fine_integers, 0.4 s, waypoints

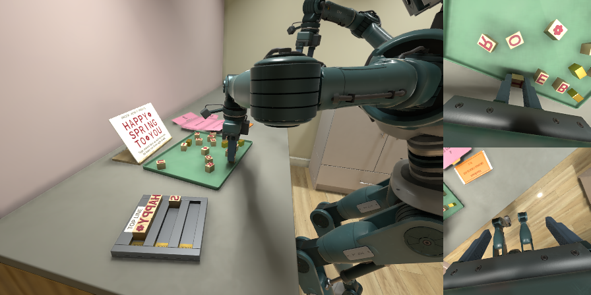R 394 -136 277, 0 0 -100, 0 -100 0, 110. L 402 312 34, 1 0 -100, 47 -88 1, 23. Base. Camera 60 784 338, 57 -70 -43, -77 -64 3
39370,-13554,27682,31409,8,4,11000,40192,31171,3438,30414,7639,140,2275,0,0,0

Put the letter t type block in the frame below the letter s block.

39365,-13561,27684,31410,7,6,11000,39307,33816,6876,29525,10583,173,1175,-19,-8,1
